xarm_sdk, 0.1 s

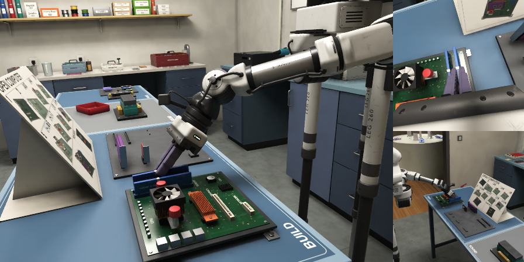R 751 230 56, 64 7 -76, 10 -100 -1, 5. Base. Camera 805 848 335, -21 -93 -30, -97 23 -5
arm.set_servo_cartesian([751.3, 229.6, 56.3, -179.6, -40.3, 5.2])
arm.set_gripper_position(41)
base.move(0.0, 0.0, 0.0)

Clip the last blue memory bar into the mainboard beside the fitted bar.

arm.set_servo_cartesian([753.6, 229.8, 53.2, -179.6, -40.3, 5.2])
arm.set_gripper_position(0)
